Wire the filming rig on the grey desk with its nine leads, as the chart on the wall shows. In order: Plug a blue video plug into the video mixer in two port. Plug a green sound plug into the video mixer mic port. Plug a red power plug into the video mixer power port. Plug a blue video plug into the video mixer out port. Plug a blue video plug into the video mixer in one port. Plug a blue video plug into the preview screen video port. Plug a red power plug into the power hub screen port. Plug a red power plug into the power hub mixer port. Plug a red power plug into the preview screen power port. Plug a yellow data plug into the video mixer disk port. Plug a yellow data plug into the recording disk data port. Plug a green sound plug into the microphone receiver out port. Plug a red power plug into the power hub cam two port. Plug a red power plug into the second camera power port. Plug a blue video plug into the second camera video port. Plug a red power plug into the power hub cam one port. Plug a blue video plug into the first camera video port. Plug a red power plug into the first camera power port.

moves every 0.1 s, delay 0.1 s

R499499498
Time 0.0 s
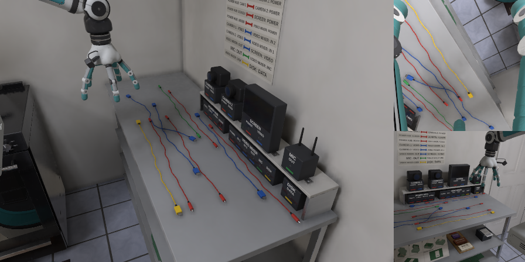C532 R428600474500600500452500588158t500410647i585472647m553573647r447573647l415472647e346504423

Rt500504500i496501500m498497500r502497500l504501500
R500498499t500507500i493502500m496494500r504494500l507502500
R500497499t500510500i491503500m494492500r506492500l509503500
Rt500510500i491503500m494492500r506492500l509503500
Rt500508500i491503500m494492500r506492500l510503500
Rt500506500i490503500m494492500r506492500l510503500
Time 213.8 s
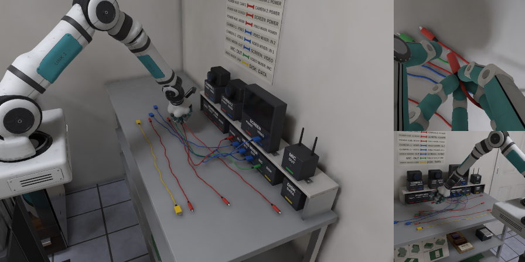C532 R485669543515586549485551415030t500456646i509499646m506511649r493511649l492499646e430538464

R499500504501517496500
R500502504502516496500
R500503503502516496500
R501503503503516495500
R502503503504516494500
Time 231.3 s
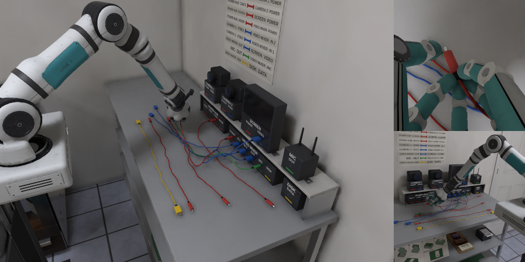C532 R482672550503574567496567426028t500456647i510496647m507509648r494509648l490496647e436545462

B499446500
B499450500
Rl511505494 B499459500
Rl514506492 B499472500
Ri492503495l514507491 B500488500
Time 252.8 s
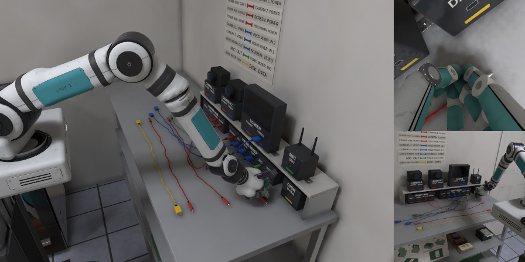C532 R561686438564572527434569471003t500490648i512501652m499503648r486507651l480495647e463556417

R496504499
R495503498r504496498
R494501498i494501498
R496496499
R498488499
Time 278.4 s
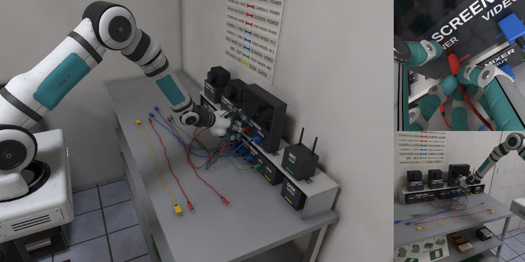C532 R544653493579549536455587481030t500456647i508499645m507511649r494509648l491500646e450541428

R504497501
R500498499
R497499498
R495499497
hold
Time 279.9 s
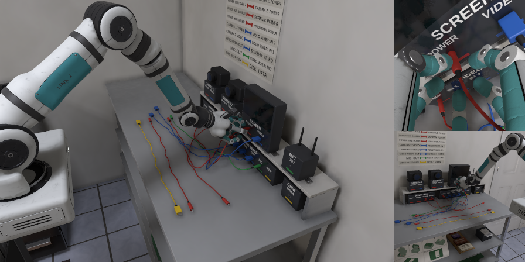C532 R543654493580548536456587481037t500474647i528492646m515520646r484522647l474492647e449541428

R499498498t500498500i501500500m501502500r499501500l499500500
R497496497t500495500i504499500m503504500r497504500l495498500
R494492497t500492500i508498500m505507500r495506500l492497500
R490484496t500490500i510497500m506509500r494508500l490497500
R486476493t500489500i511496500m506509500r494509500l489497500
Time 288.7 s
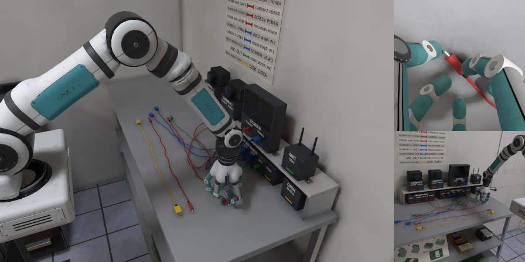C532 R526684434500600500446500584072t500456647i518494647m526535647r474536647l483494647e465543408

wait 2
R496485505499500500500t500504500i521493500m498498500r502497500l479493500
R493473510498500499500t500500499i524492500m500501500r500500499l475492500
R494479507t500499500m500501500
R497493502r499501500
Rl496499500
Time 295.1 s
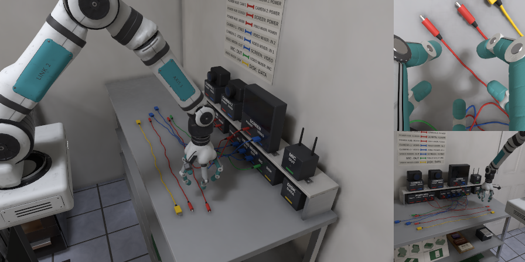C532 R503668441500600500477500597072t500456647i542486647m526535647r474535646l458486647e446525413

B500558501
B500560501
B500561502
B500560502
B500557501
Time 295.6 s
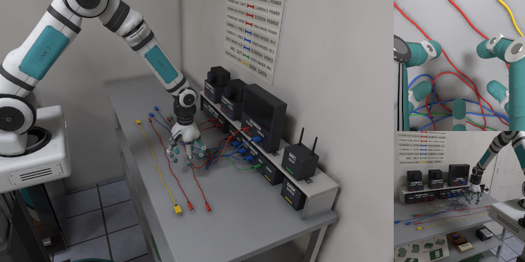C532 R489668472500600500477500597072t500456647i542486647m526535647r474535646l458486647e433525442

B500551501
B500543501
B500534501
B500525501
B500514500
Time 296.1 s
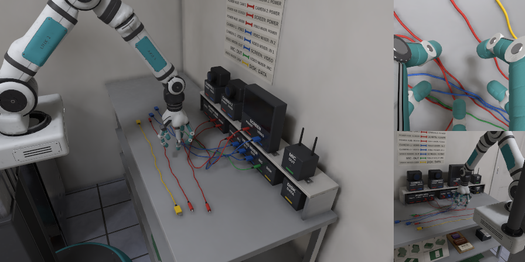C532 R479668495500600500476500597072t500456647i542486647m526535647r474535646l458486647e423525466

hold
hold
hold
hold
hold
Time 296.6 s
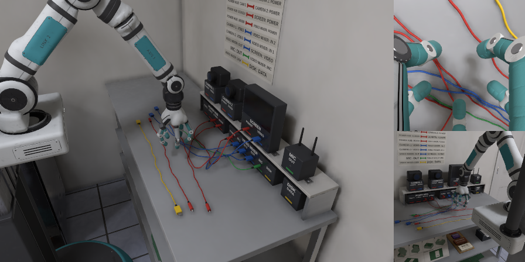C532 R479668496500600500476500597072t500456647i542486647m526535647r474535646l458486647e421525469

hold
hold
hold
R496495501500513500500
R491491505500525500500
R488490509500528500500
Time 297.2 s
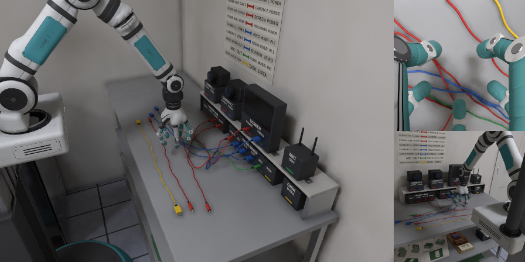C532 R478667497500600500484500599072t500456647i542486647m526535647r474535646l458486647e420525470

R486491511500528500500
R485492514501527500500
R483493518501526500500
R482493521500525500500
R481494522500525500500
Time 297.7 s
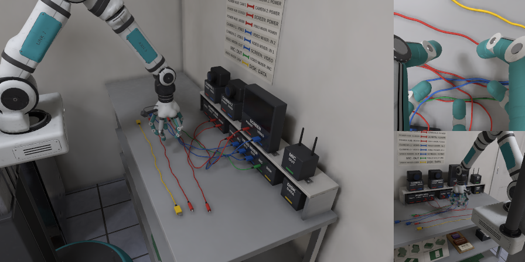C532 R470663504500600501536499593072t500456647i542486647m526535647r474535646l458486647e414521472

R480494524501524500500
R479495526501523501500
R478496527501523501500
R478497528501523500500
R478497529500522500500
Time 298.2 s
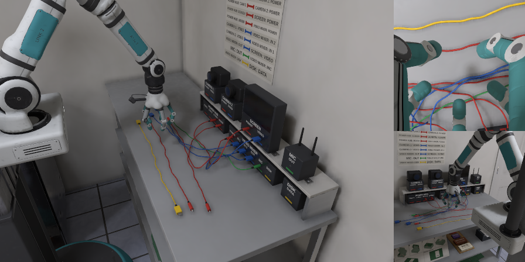C532 R459660518500600501574499568072t500456647i542486647m526535647r474535646l458486647e408519477

R477498530501522500500
R477500530501523500500
R478500530501523501500
R479501530501523501500
R479502529501523500500
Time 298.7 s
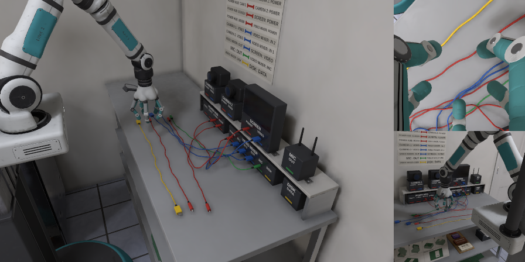C532 R446660535501600501595499530072t500456647i542486647m526535647r474535646l458486647e402519484

R480502529502523500500
R480503528502524501500
R482505527501525501500
R484506525501525500500
R486506523501526500500
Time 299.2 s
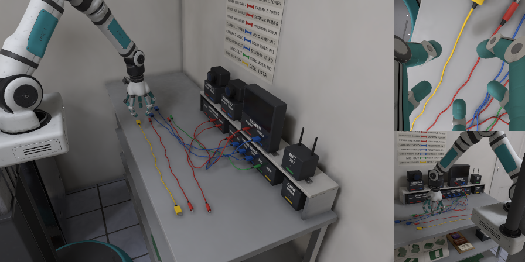C532 R434662551501600502599500485072t500456647i542486647m526535647r474535646l458486647e398523493

R487507521502527501500
R489509518501527501500
R492509516501528501500
R494511513501529501500
R496512509500530501500
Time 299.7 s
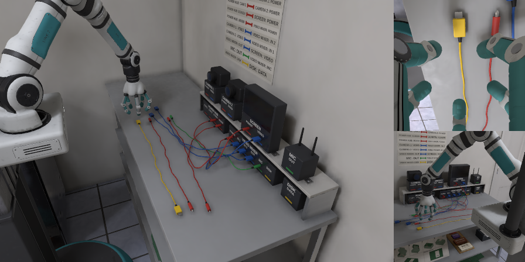C532 R428667563501600502578501438072t500456647i542486647m526535647r474535646l458486647e396528501

R499513506499531501500
R501514503499529501500
R501513500500518501500
R500511498
R500506498
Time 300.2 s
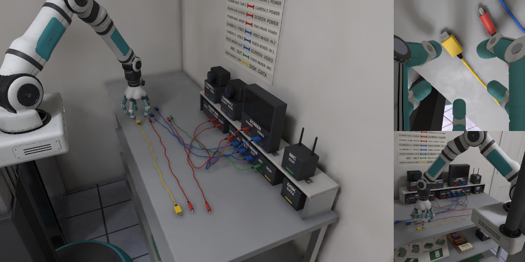C532 R427675566499600501538501407072t500456647i542486647m526535647r474535646l458486647e398535506

R500501499
hold
hold
Ri492503502m493491501r506492501l508502502
hold
Ri492503502m493491500r507491500l508502502
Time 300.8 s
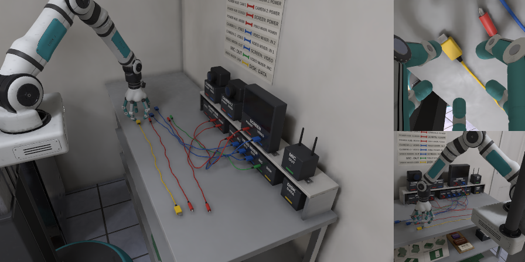C532 R427677566499600501538501407066t500456647i539487648m523531647r477532647l461487648e398536507

Ri489503500m495494499r505493499l510504500
Ri488504498m497496499l511504499
Ri487504498l512504498
Ri491503498l510503498
hold
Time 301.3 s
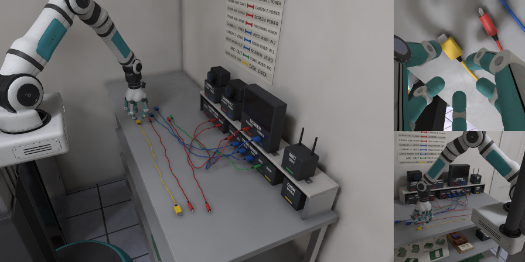C532 R427677566499600501538501407053t500456647i523493648m517524647r483524647l476492648e398536507

hold
R499507498
R499516498
R499519498500501500500
R500517499
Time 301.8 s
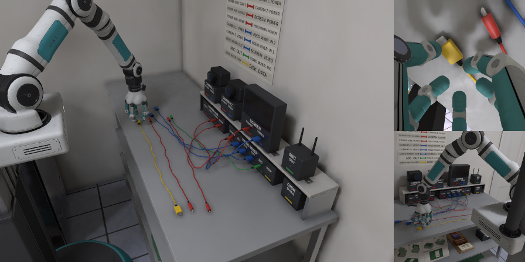C532 R427682566499600501537501407052t500456647i519494647m517523647r483524647l481494647e399538508

R499513498
R499509498
R499507500
R499505501
R499503501
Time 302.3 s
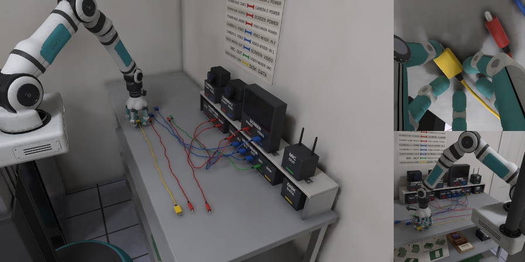C532 R427688566499600501537501407053t500456647i519494647m517523647r483524647l481494647e401543511

R499501499
hold
hold
hold
hold
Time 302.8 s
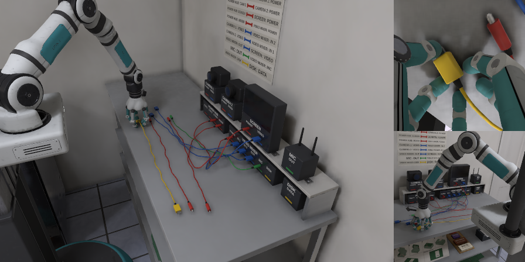C532 R427689566499600501537501407053t500455647i519494647m517523647r483524647l481494647e401543512

hold
hold
Rm496495500r504495500
Rm495493501r505493501
Rm495493501r505493501
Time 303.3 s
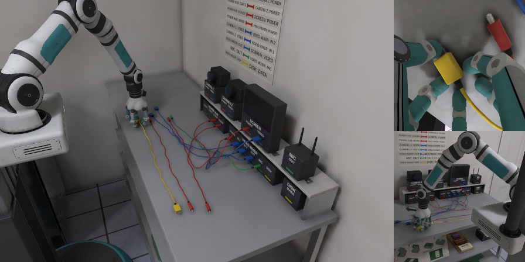C532 R427689566499600501537501407049t500455647i519494647m515521647r484521647l481494647e401543512

Rm495493500r505493500
Rm495493500r505493500
Rm495493500r505493500
Rm496493499r505493499
Rm496492499r505493499
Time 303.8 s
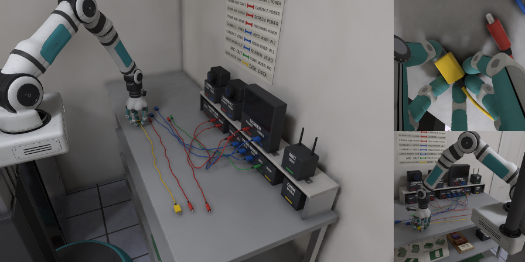C532 R427689566499600501537501407032t500455647i519494647m508511648r492511648l481494647e401543512

Rm496493499r505493499
Rm496495498r503496499
Rm496498498r502499499
Rm497500498r501501499
Rm499502499
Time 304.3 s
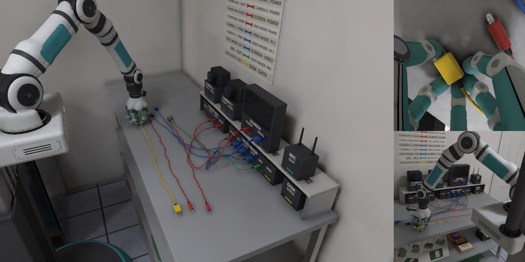C532 R427689566499600501537501407024t500455647i519494647m505505647r495505647l481494647e401543512

hold
R499499499501500500500m499501500
R500499498507500502500
R500498497514500505500
R500498496515500506500r502500499
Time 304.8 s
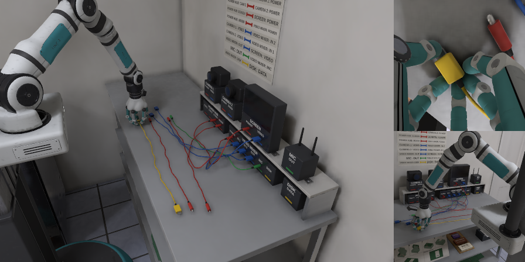C532 R427689567497600508537509407025t500455647i519494647m506506647r495506647l481494647e401543511

R501498496513500505500m498500499
R501499496513500504500m499500500r501500500
R500499497512500504500
R500499497512500504500m499500500r501500500
R500500497513500504500
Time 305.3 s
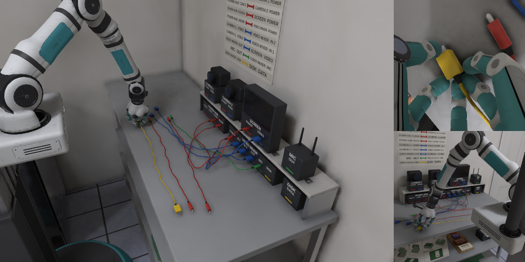C532 R427688566487594531534534412026t500455647i519494647m506507647r494507647l481494647e407540505

R501500496515499505500
R501500497517499506500m498501499
R501500497518500506500
R501500497516500505500m499500500
R501499498510500503500
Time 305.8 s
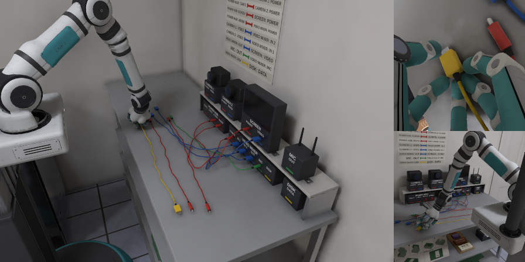C532 R427688565477579557529561426026t500456647i519494647m506507647r494506647l481494647e416543502

hold
hold
hold
hold
Ri492503500l508503500
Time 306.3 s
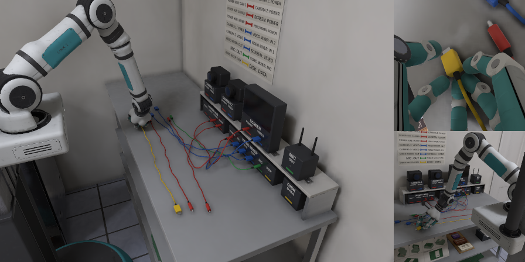C532 R428688565476576561528566430026t500456647i519494647m506507647r495507647l481494647e419545501

hold
Ri492503499l508503499
Ri489503497l510503498
Ri489503496l511503496
Ri491503496l509503496
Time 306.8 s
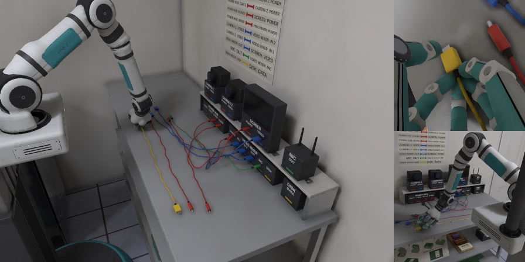C532 R428688565476576561528566430027t500456647i512496648m506507648r494507648l488496648e419545501

Ri487505493l511504494
Ri486505492l514505492
hold
hold
R499498499
R499497498
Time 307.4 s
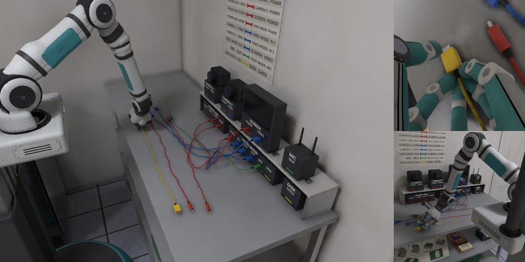C532 R428688565476576561528566430027t500456647i512496648m506508648r494508648l488497648e419545501

R499493497501502500500
R500489497501504500500
R501482495501506500500
R501477492501509501500
R502473489501512500500
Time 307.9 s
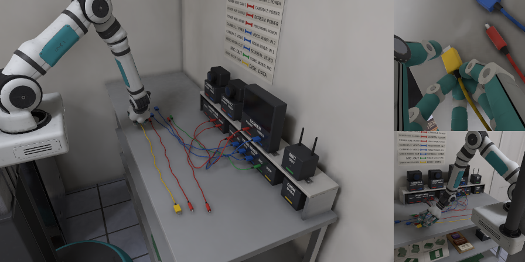C532 R428682564480575563523566429028t500456647i512497648m506509648r494509648l488497648e417541498

R502474488500513500500
R501484492500509500500
R500494497
hold
hold
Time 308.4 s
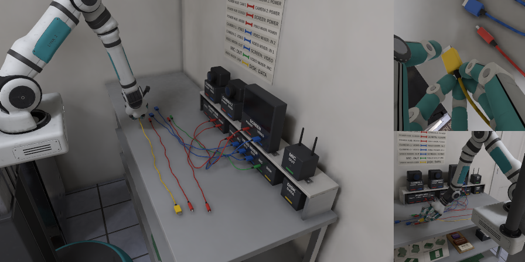C532 R429674561490574566511567426028t500456647i512497648m506509648r494509648l488497648e412531493

R507492481500506501500
R516485462500513502500
R520483455500515502500
R521486456500515502500
R522489457500516502500
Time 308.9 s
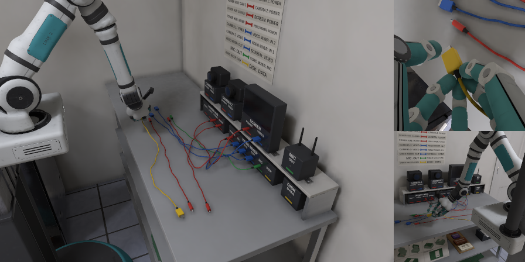C532 R437668546500574567496567426028t500456647i512497648m506509648r494509648l488497648e412526484

R522491457500516502500
R523492456499516502500
R524493456500516502500
R524494457500516501500
R525495458500516500500
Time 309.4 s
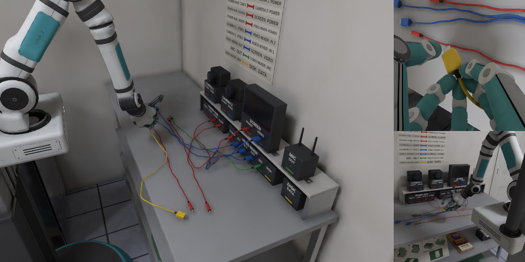C532 R452664523517575564471566431028t500456647i512497648m507509648r494509648l488497648e414520470

R526496458500516500500
R526497458500516500500
R527498459501515500500
R527499459501515499500
R529500459500515499500
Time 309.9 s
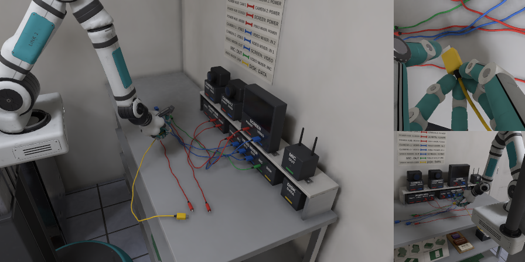C532 R468663500535574558452567443028t500456647i512497648m507509648r494509648l488497648e417519458

R529500460500514499500
R529501461501514499500
R530502462501514498500
R531503463500513498500
R533504464500512498500
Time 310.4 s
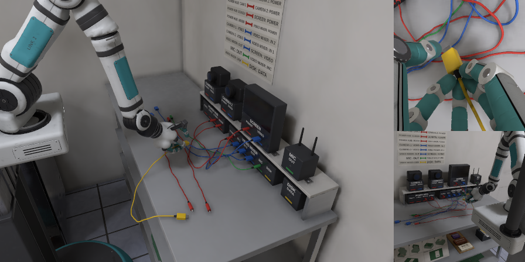C532 R486664479550572547440569459028t500456647i512497648m507509648r494509648l488497648e422521448

R534505465501511497500
R534506466501511497500
R535507467500510497500
R537508469500509496500
R538510473500509496500
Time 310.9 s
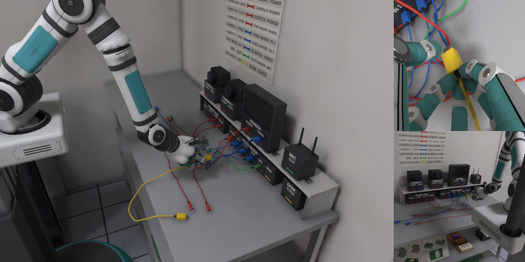C532 R507667461562569537437572472028t500456647i512497648m507509648r494509648l488497648e430528441

R539511476501508496500
R541513480501507495500
R543515483500506494500
R543516489500503494500
R543518495499501494500
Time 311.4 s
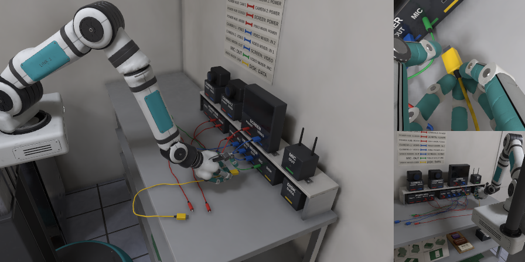C532 R531675450572562530440578482028t500456647i512497648m507509648r494509648l488497648e441542436

R543519503499499494500
R541518509499498494500
R530511509
R517503507
R507498505
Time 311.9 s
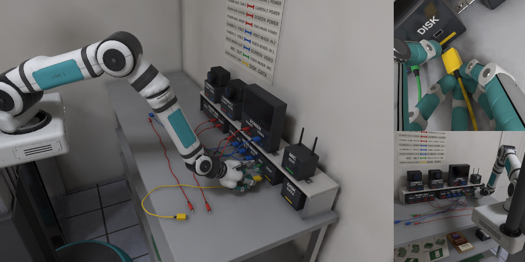C532 R552684453576557531447582480028t500456647i512497648m507509648r494509648l488497648e450561437

hold
hold
R500499500500500499500
hold
hold
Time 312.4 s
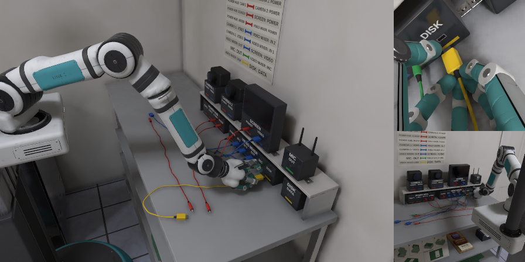C532 R553684453577556531447583480028t500456647i512497648m507509648r494509648l488497648e451562438

R499498500
hold
hold
R498498501
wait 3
R505499502499499499500
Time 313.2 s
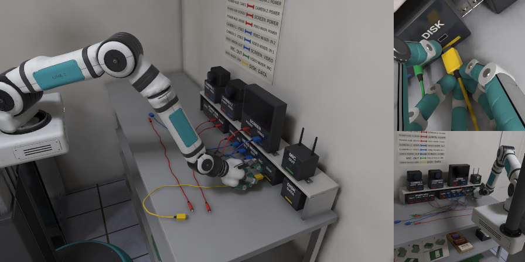C532 R552683454577556531448583480028t500456647i512497648m507509648r494509648l488497648e451562438

R510499504
R508499503499500499500
R505498502
R503499502
R503499502
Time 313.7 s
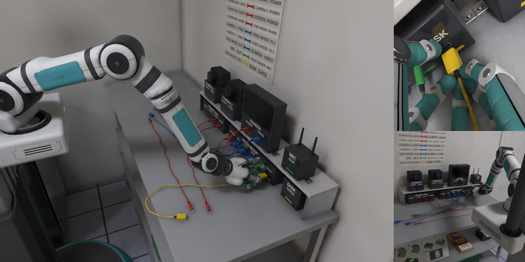C532 R557683455578555530449583479028t500456647i512497648m506509648r494509648l488497648e451563439

R504499502
R505498502
R506497503
R507497503
R508497503
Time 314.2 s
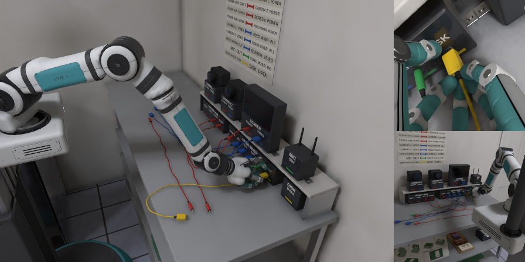C532 R558683456577556530448583479030t500456647i512499648m506510649r494510649l488499648e452565440

R509496504
R510496505i486500493l513500493
R510496505i486500493l514500493
R506497503
R500499500i489500494
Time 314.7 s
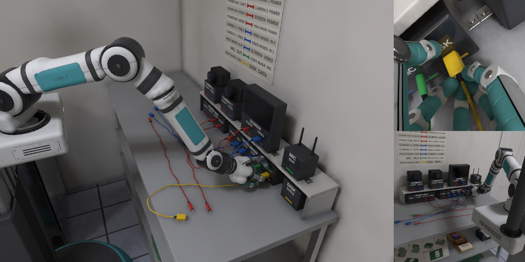C532 R560683457577556530448583479032t500456647i512501648m506512649r495512649l488502647e452565441

R496500499
R494500498
hold
Rl513504492
hold
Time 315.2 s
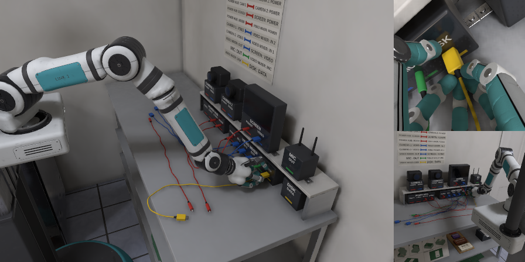C532 R559683456577555531449583479030t500456647i513498648m507510649r494510649l489498648e452565440

Ri488502494
Ri491502495m498497498r501497498l510503494
Ri500500499m500499499r500499499l500501499
Ri503500501m500500499r500500499l496500501
Rt500501500i503500501
